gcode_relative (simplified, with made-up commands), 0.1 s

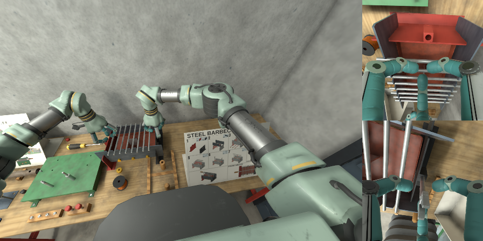R 554 50 983, 0 -1 -100, -28 -96 1, 35, tips 0 -26 133, 22 13 132, -22 13 132. L 555 293 989, -2 -17 -99, 86 51 -10, 16, tips 0 16 133, 14 -8 133, -14 -8 133. Base. Camera 107 -11 1522, 68 -12 -72, -16 -99 0

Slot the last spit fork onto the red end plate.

T1 G91 G1 X-0.5 Y0.6 Z1.5 A0.0 B0.0 C0.0 S35.4
T2 G91 G1 X0.0 Y0.0 Z0.0 A0.0 B0.0 C0.0 S15.8
